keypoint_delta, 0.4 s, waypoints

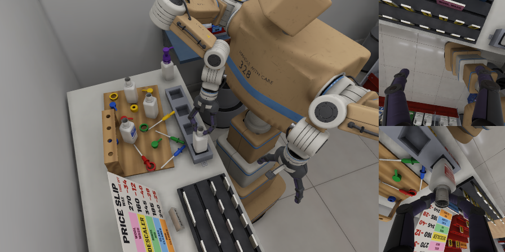R 43 855 567, -15 93 -34, 90 -1 -43, 19, tips 0 -18 145, 0 18 146. L 261 740 317, 0 100 0, -59 0 81, 126, tips 0 75 146, 0 -74 147. Base. Camera 1876, 0 83 56, 100 0 0

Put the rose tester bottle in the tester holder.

R501536500511499493485499505t500507498i500490497 L500500500500500500500500500
